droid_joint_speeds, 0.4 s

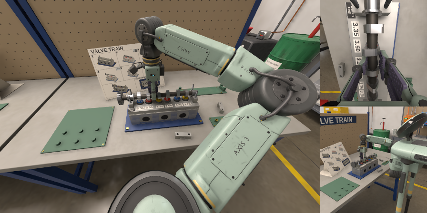R joints 65 114 -68 108 -60 102 -39, 636 -27 147, 0 0 -100, 100 0 0, 26. Torso joints 587. Base. Head -7 45. Camera 238 -10 459, 70 -9 -71, -12 -99 0

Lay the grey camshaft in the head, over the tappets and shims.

[0.01, -0.03, -0.03, 0.04, -0.03, -0.03, 0.01, 0.87, 0.000, 0.000, 0.000, 0.000, 0.00, 0.00]
